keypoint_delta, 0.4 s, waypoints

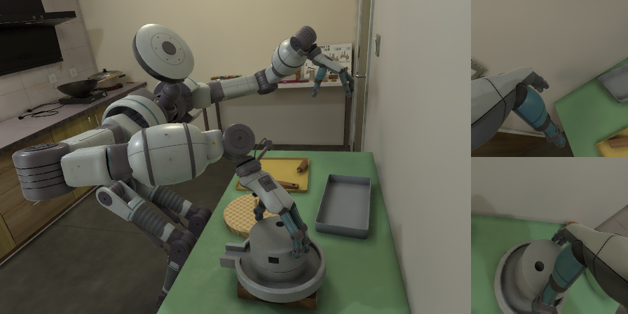R 54 526 651, 1 100 0, 55 -1 -84, 119, tips 23 -26 145, 31 141 147, 6 140 149. L 368 371 1340, 0 100 0, -96 0 29, 119, tips 22 14 152, 30 -130 154, 6 -130 154. Camera 678, -4 42 91, 99 10 0

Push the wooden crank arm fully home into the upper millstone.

R502480513498499499501499500t499491495i499510493m500511492 L500500500501500500500499499
